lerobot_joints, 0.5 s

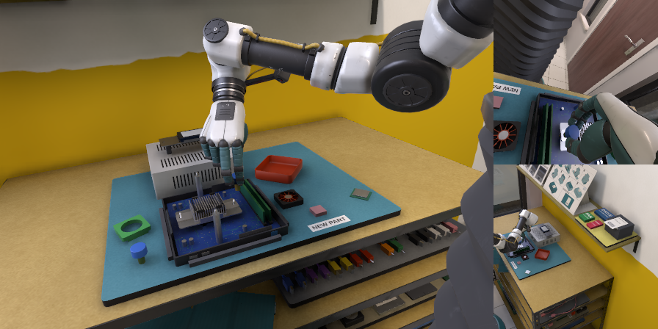R joints 21 35 81 71 -108 -92, 410 -366 96, 0 0 -100, -13 99 0, 18, tips 14 28 124, 24 61 125, 6 62 125, -10 43 56, -22 42 50. Torso joints 455. Base. Camera 233 118 356, 28 -86 -42, -96 -27 -7
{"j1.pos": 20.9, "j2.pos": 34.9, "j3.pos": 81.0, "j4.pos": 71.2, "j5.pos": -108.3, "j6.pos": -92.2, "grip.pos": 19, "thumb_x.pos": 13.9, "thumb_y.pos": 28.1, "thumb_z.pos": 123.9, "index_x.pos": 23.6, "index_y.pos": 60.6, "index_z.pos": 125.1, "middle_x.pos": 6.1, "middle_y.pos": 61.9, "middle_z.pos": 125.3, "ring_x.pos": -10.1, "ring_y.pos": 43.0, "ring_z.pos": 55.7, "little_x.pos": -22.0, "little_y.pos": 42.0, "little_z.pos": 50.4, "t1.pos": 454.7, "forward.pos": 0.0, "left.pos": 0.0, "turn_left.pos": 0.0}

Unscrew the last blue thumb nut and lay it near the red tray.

{"j1.pos": 1.1, "j2.pos": 55.9, "j3.pos": 86.3, "j4.pos": 92.4, "j5.pos": -88.2, "j6.pos": -89.5, "grip.pos": 3, "thumb_x.pos": 14.9, "thumb_y.pos": 37.1, "thumb_z.pos": 121.8, "index_x.pos": 22.8, "index_y.pos": 56.7, "index_z.pos": 124.0, "middle_x.pos": 6.0, "middle_y.pos": 57.1, "middle_z.pos": 123.5, "ring_x.pos": -10.2, "ring_y.pos": 43.2, "ring_z.pos": 55.6, "little_x.pos": -21.6, "little_y.pos": 42.1, "little_z.pos": 50.3, "t1.pos": 454.7, "forward.pos": -0.1, "left.pos": 0.0, "turn_left.pos": 0.0}
